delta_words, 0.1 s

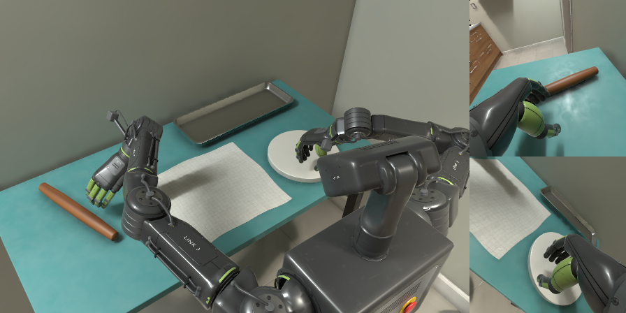R 245 899 971, 0 100 -1, -72 0 69, 36, tips 15 22 124, 21 72 125, 4 72 126, -12 73 122, -28 75 110. L -329 915 865, -29 93 21, 59 0 81, 58, tips 15 -10 125, 21 -84 125, 4 -83 125, -12 -84 122, -27 -86 109. Base. Camera 974, 2 67 74, 100 -3 0

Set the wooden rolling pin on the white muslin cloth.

R right 0 open 1t500500500i500500500m500500500r500500500l500500500 L right 0 close 1t500500500i500500500m500500500r500500500l499499500 B500500500
